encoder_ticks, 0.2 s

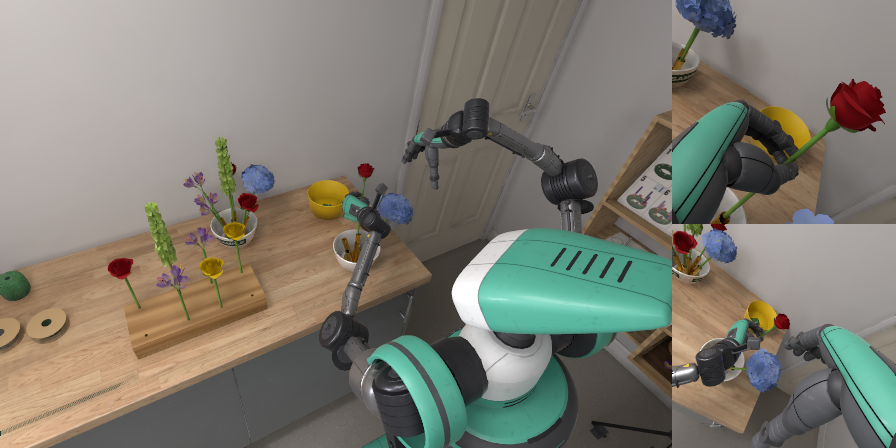R joints 123 37 -74 98 -93 103 -120, 437 -99 487, 0 0 -100, 100 0 0, 96, tips 15 -12 123, 21 106 124, 4 106 125, -13 107 122, -28 104 102. L joints 53 0 -48 72 -8 -54 120, 680 -103 210, 57 -69 -45, -77 -64 0, 2, tips 15 -37 125, 24 -54 126, 7 -53 125, -10 -42 57, -22 -41 51. Torso joints 360. Base. Camera -185 508 1091, 62 -37 -69, -47 -88 5
3450,2471,1204,3161,995,3219,680,96,15,-12,123,21,106,124,4,106,125,-13,107,122,-28,104,102,2652,2045,1498,2868,1961,1434,3410,2,15,-37,125,24,-54,126,7,-53,125,-10,-42,57,-22,-41,51,360,0,0,2048

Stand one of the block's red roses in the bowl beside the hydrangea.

3450,2472,1204,3161,995,3219,680,96,15,-12,123,21,106,124,4,106,125,-13,107,122,-28,104,102,2628,2053,1496,2877,1939,1452,3426,0,16,-46,122,23,-51,124,6,-47,122,-10,-43,56,-22,-41,51,360,0,0,2048
